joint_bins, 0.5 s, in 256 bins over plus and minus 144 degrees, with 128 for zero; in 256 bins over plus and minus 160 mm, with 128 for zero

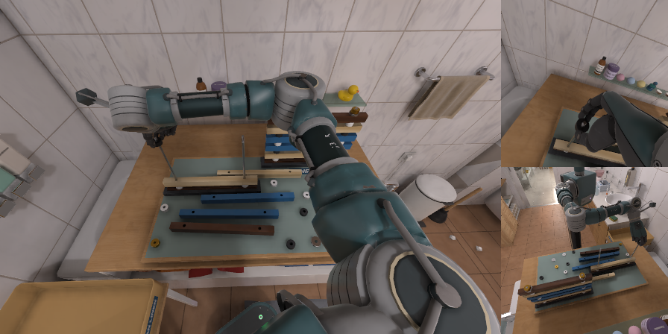R joints 91 29 -89 98 49 -89 116, 634 -31 1140, 22 24 -95, 76 -65 2, 21, tips 15 29 124, 23 64 125, 6 65 125, -11 43 56, -22 41 51. Torso joints 804. Base. Head -32 50. Camera 120 -44 1522, 55 -34 -76, -53 -85 0

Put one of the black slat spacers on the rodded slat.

122 127 123 127 121 134 133 16 128 128 128 128 128 128 128 128 128 128 128 128 128 128 128 116 128 128 128 128 128
